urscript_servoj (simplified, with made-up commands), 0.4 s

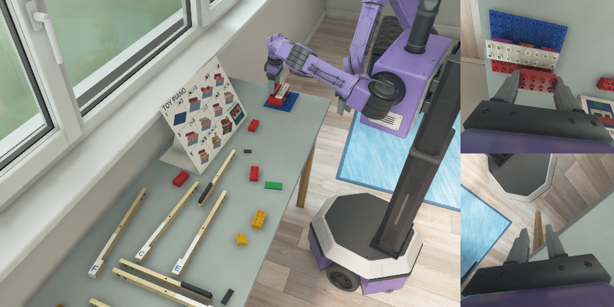R joints 147 -5 51 136 -43 -34 128, 246 -20 812, 0 0 -100, 41 91 0, 32. L joints 103 1 58 60 -37 -84 86, 581 -2 815, 0 0 -100, -21 98 0, 62. Torso joints 658. Base. Camera -163 1350 1763, 44 -60 -66, -81 -59 -1
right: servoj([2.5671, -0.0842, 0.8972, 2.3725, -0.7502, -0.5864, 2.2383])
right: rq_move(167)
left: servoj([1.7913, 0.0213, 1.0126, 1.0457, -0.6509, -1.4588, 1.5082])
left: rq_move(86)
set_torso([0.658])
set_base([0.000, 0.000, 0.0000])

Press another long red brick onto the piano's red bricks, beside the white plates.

left: servoj([1.7849, 0.0197, 1.0093, 1.0452, -0.6590, -1.4479, 1.5058])
left: rq_move(113)
set_base([0.000, 0.000, -0.0002])
